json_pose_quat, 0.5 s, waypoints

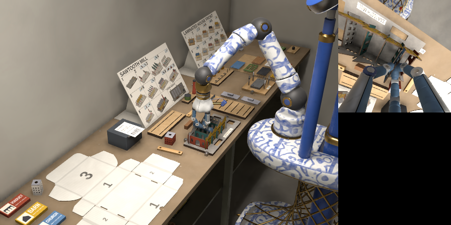R 381 239 84, 0 -3 -100, 0 100 -3, 0, tips 0 -9 146, 5 4 146, -6 5 145. Base. Camera -367 1712 1180, 45 -72 -53, -85 -53 -1
{"arm": {"position": [0.381, 0.239, 0.084], "rotation": [0.002, 0.000, -1.000, 0.015], "gripper": 0.000, "thumb": [0.000, -0.009, 0.146], "index": [0.005, 0.004, 0.146], "middle": [-0.006, 0.005, 0.145]}, "base": [0.000, 0.000, 0.000]}

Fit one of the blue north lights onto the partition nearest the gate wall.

{"arm": {"position": [0.381, 0.240, 0.081], "rotation": [0.002, 0.000, -1.000, 0.014], "thumb": [0.000, 0.003, 0.140], "index": [-0.009, -0.005, 0.136], "middle": [0.007, -0.004, 0.136]}}
